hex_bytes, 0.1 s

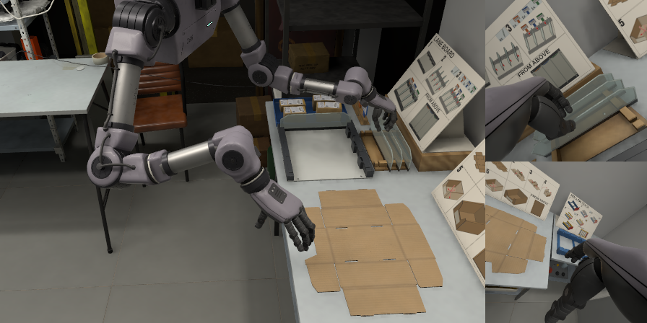R 73 746 756, 0 100 0, 93 0 -38, 96, tips 15 -12 123, 26 105 124, 5 106 125, -16 106 122, -40 102 103. L 487 916 1443, 8 100 0, -100 8 -4, 13, tips 16 -33 124, 22 -61 125, 5 -61 125, -12 -62 122, -31 -62 109. Base. Camera 1016, -1 59 81, 100 2 0

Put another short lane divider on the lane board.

8008008008008008000008008008008008008008008008008008008008008008007FF7FE808800800800DC2800800800800800800800800800800800800800800800800800800
